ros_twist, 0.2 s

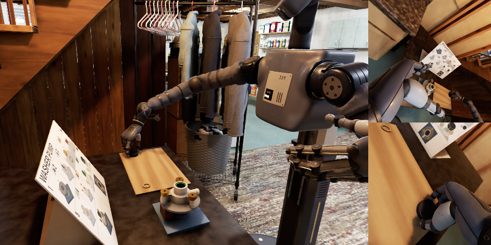R 604 -376 795, 0 0 -100, 77 64 0, 31, tips 15 14 125, 15 77 126, 6 43 74, -10 40 66, -22 39 59. L 353 407 1144, 22 -97 -11, -88 -25 41, 96, tips 15 12 123, 21 -106 124, 4 -106 125, -13 -107 122, -28 -104 102. Base. Camera 696 717 1281, -29 -91 -29, -95 30 3

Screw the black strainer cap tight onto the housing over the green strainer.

right_twist: {linear: {x: 0.000, y: 0.000, z: 0.005}, angular: {x: 0.00, y: 0.00, z: 0.00}}
right_gripper: {position: 0.015}
right_thumb: {thumb_x: 0.004, thumb_y: 0.044, thumb_z: -0.007}
right_index: {index_x: 0.004, index_y: -0.041, index_z: -0.012}
right_middle: {middle_x: 0.000, middle_y: 0.000, middle_z: -0.008}
right_ring: {ring_x: 0.000, ring_y: 0.002, ring_z: -0.008}
right_little: {little_x: 0.003, little_y: 0.002, little_z: -0.013}
left_twist: {linear: {x: 0.000, y: 0.000, z: 0.000}, angular: {x: 0.00, y: 0.00, z: 0.00}}
left_gripper: {position: 0.096}
left_thumb: {thumb_x: 0.000, thumb_y: 0.000, thumb_z: 0.000}
left_index: {index_x: 0.000, index_y: 0.000, index_z: 0.000}
left_middle: {middle_x: 0.000, middle_y: 0.000, middle_z: 0.000}
left_ring: {ring_x: 0.000, ring_y: 0.000, ring_z: 0.000}
left_little: {little_x: 0.000, little_y: 0.000, little_z: 0.000}
cmd_vel: {linear: {x: 0.000, y: 0.000}, angular: {z: 0.00}}
